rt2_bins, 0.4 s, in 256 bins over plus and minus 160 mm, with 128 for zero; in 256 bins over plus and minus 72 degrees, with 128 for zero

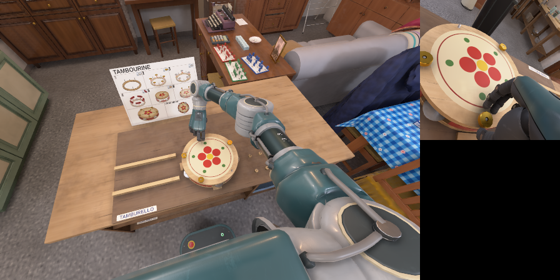R 558 -101 78, 0 1 -100, -93 37 0, 30, tips 15 24 124, 23 70 126, 6 69 125, -10 40 66, -22 39 59. Base. Camera 122 -21 723, 52 -14 -84, -27 -96 0

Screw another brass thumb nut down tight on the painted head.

0 128 128 128 128 128 128 193 128 131 128 128 123 127 128 125 128 128 128 128 128 128 128 128 128 128
